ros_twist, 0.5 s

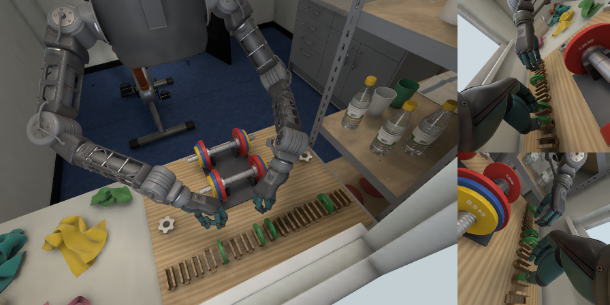R 608 -16 118, 39 0 -92, 23 97 10, 21, tips 15 28 124, 23 65 125, 7 65 125, -10 40 66. L 608 168 125, 24 2 -97, -39 92 -8, 19, tips 15 -31 124, 24 -64 125, 6 -65 125, -10 -40 66. Base. Camera 888 -11 788, -62 16 -77, 32 94 -7

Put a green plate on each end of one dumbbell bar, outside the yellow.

right_twist: {linear: {x: 0.092, y: 0.002, z: -0.016}, angular: {x: -0.18, y: -0.20, z: 0.50}}
right_gripper: {position: 0.022}
right_thumb: {thumb_x: 0.000, thumb_y: 0.000, thumb_z: 0.000}
right_index: {index_x: 0.000, index_y: 0.002, index_z: 0.000}
right_middle: {middle_x: 0.000, middle_y: 0.000, middle_z: 0.000}
right_ring: {ring_x: 0.000, ring_y: 0.000, ring_z: 0.000}
left_twist: {linear: {x: 0.088, y: -0.081, z: -0.017}, angular: {x: 0.16, y: -0.15, z: -0.53}}
left_gripper: {position: 0.022}
left_thumb: {thumb_x: 0.000, thumb_y: 0.000, thumb_z: 0.000}
left_index: {index_x: 0.000, index_y: 0.000, index_z: 0.000}
left_middle: {middle_x: 0.000, middle_y: 0.000, middle_z: 0.000}
left_ring: {ring_x: 0.000, ring_y: 0.000, ring_z: 0.000}
cmd_vel: {linear: {x: 0.000, y: 0.000}, angular: {z: 0.000}}
